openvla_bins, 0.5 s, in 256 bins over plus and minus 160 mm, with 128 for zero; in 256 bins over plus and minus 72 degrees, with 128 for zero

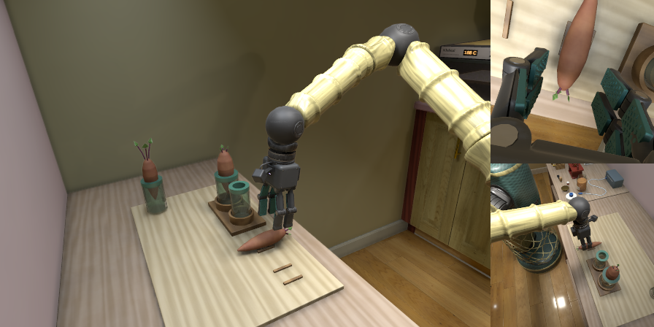R 75 129 810, -6 93 36, -45 -34 83, 61. Camera 532, -7 -92 -39

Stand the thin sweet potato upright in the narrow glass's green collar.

129 132 128 126 129 129 140
